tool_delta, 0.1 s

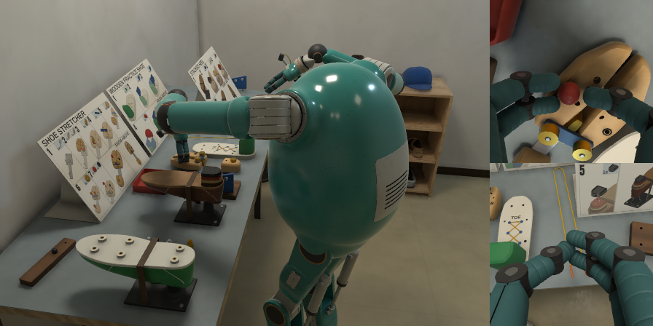R 93 613 1737, -75 64 16, 21 0 98, 0, tips 0 -5 145, 12 3 146, -12 4 146. L -233 801 1492, 2 100 -5, -25 6 97, 19, tips 0 19 128, 12 -18 131, -12 -17 130. Base. Camera 834, 0 48 88, 100 0 0

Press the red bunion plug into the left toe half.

R499500500500500500500t500501499i500498499m500499500 L499499489500500500505t500503501i500498500m500497500 B500500500
